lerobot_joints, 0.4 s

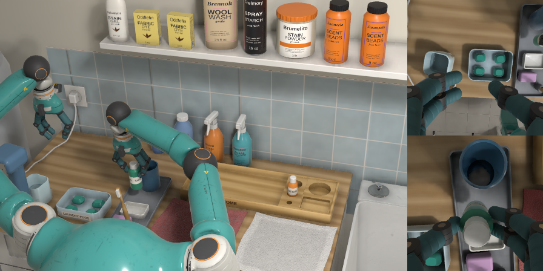R joints 125 9 -62 58 -101 101 -15, 516 167 121, 20 0 -98, -1 -100 0, 31, tips 0 -24 145, 12 24 146, -12 24 147. L joints 121 95 -56 101 -70 115 -50, 436 363 274, 15 0 -99, 0 -100 0, 31, tips 0 25 145, 12 -23 146, -12 -24 147. Torso joints 405. Base. Camera -925 -591 1258, 79 29 -54, 31 -95 -5
{"right_j1.pos": 125.0, "right_j2.pos": 8.8, "right_j3.pos": -61.8, "right_j4.pos": 57.9, "right_j5.pos": -100.9, "right_j6.pos": 100.5, "right_j7.pos": -15.3, "right_grip.pos": 24, "right_thumb_x.pos": 0.0, "right_thumb_y.pos": -24.2, "right_thumb_z.pos": 145.2, "right_index_x.pos": 11.5, "right_index_y.pos": 23.7, "right_index_z.pos": 146.1, "right_middle_x.pos": -11.5, "right_middle_y.pos": 23.7, "right_middle_z.pos": 146.8, "left_j1.pos": 120.6, "left_j2.pos": 95.4, "left_j3.pos": -55.6, "left_j4.pos": 100.8, "left_j5.pos": -69.7, "left_j6.pos": 114.7, "left_j7.pos": -50.0, "left_grip.pos": 25, "left_thumb_x.pos": 0.0, "left_thumb_y.pos": 24.7, "left_thumb_z.pos": 145.5, "left_index_x.pos": 11.5, "left_index_y.pos": -23.4, "left_index_z.pos": 146.5, "left_middle_x.pos": -11.5, "left_middle_y.pos": -23.7, "left_middle_z.pos": 146.6, "t1.pos": 405.4, "forward.pos": 0.0, "left.pos": 0.0, "turn_left.pos": 0.0}

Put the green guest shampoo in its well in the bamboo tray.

{"right_j1.pos": 123.3, "right_j2.pos": 25.8, "right_j3.pos": -64.9, "right_j4.pos": 77.0, "right_j5.pos": -93.1, "right_j6.pos": 100.6, "right_j7.pos": -11.9, "right_grip.pos": 13, "right_thumb_x.pos": 0.0, "right_thumb_y.pos": -16.2, "right_thumb_z.pos": 143.1, "right_index_x.pos": 11.5, "right_index_y.pos": 17.5, "right_index_z.pos": 144.6, "right_middle_x.pos": -11.5, "right_middle_y.pos": 17.1, "right_middle_z.pos": 145.4, "left_j1.pos": 121.7, "left_j2.pos": 95.8, "left_j3.pos": -57.8, "left_j4.pos": 101.0, "left_j5.pos": -69.5, "left_j6.pos": 113.7, "left_j7.pos": -50.3, "left_grip.pos": 25, "left_thumb_x.pos": 0.0, "left_thumb_y.pos": 25.0, "left_thumb_z.pos": 145.6, "left_index_x.pos": 11.5, "left_index_y.pos": -23.8, "left_index_z.pos": 146.6, "left_middle_x.pos": -11.5, "left_middle_y.pos": -24.2, "left_middle_z.pos": 146.5, "t1.pos": 407.3, "forward.pos": 0.0, "left.pos": 0.0, "turn_left.pos": 0.0}
